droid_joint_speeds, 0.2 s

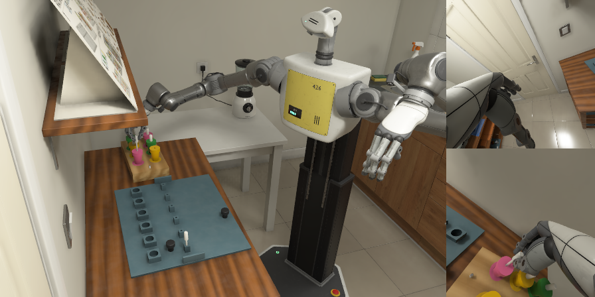R joints -9 65 4 110 40 -63 43, 516 -630 1045, 4 -2 -100, 91 -40 4, 6, tips 17 39 134, 26 62 136, 7 60 135, -11 45 65. L joints 29 93 12 117 91 -93 36, 510 483 1426, 0 0 -100, -100 0 0, 104, tips 9 10 133, 25 -112 135, 7 -113 135, -11 -113 131. Torso joints 880. Base. Camera 1328 794 1901, -60 -63 -49, -73 68 2

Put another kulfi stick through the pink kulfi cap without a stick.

[0.00, -0.03, -0.03, 0.00, -0.04, 0.01, 0.01, 1.00, 0.000, 0.000, 0.000, 0.000, 0.000, 0.000, 0.000, 0.000, 0.000, 0.000, 0.000, 0.000, 0.00, 0.00, 0.00, 0.00, 0.00, 0.00, 0.00, 0.00, 0.000, 0.000, 0.000, 0.000, 0.000, 0.000, 0.000, 0.000, 0.000, 0.000, 0.000, 0.000, 0.000, 0.000, 0.000, 0.00]
